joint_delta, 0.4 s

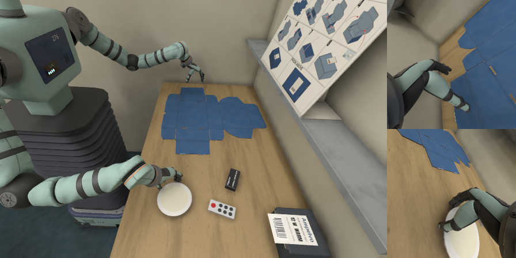R joints 19 32 -7 92 72 -80 -2, 499 -273 818, 0 0 -100, 81 59 0, 50, tips 14 10 105, 18 72 106, 4 73 105. L joints 33 30 1 84 46 -98 53, 578 374 899, -5 -2 -100, -94 -33 5, 81, tips 13 10 103, 18 -89 104, 3 -90 105. Torso joints 287. Base. Camera 582 -599 1405, 0 73 -68, 100 3 3

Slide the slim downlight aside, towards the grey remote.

R542529524394557517409506t499494500i500503500m500503500 Lt500500500i500500500m500500500 B500500500
